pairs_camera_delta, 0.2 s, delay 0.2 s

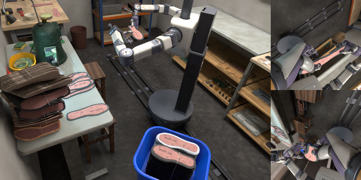R -30 -560 1849, -3 64 -77, -20 75 63, 0, tips 16 36 124, 22 51 126, 4 50 125, -12 48 121, -28 49 109. L -34 -468 1748, 77 -41 49, 16 -62 -77, 31, tips 15 -23 124, 21 -70 125, 4 -69 125, -12 -68 122, -27 -71 109. Base. Camera 1706, 6 -76 -65

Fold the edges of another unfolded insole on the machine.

R: rotation rx=-0.2 ry=+0.1 rz=-0.1 thumb thumb_x=+2 thumb_y=+15 thumb_z=-5 index index_x=-1 index_y=-8 index_z=-3 middle middle_x=+0 middle_y=-3 middle_z=-2 ring ring_x=+0 ring_y=-1 ring_z=-1 little little_x=+0 little_y=+0 little_z=+0 | L: position x=+21 y=-11 z=+13 rotation rx=-0.5 ry=+0.0 rz=-0.1 grip=-13 thumb thumb_x=+0 thumb_y=-6 thumb_z=+0 index index_x=+0 index_y=+6 index_z=+0 middle middle_x=+0 middle_y=+8 middle_z=+0 ring ring_x=+0 ring_y=+10 ring_z=+0 little little_x=+0 little_y=+8 little_z=+0 | base forward=+0 left=+0 turn_left=+0.0
